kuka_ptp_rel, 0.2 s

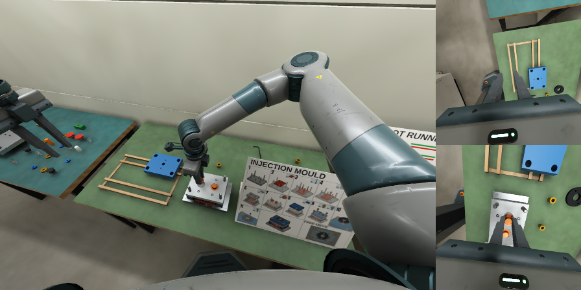R joints 98 8 -112 115 -92 68 35, 449 40 989, 0 0 -100, 94 -33 0, 20. L joints 121 75 -107 115 -77 99 -69, 478 457 1197, 0 0 -100, 94 -33 0, 31. Torso joints 818. Base. Camera 135 -5 1542, 67 -7 -74, -10 -100 0

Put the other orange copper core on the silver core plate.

R: PTP_REL {A1 -0.14, A2 0.01, A3 -0.08, A4 0.11, A5 -0.24, A6 -0.06, A7 0.18}
R: GRIP(0.0)
L: PTP_REL {A1 0.02, A2 -0.06, A3 0.01, A4 0.06, A5 0.02, A6 0.00, A7 0.11}
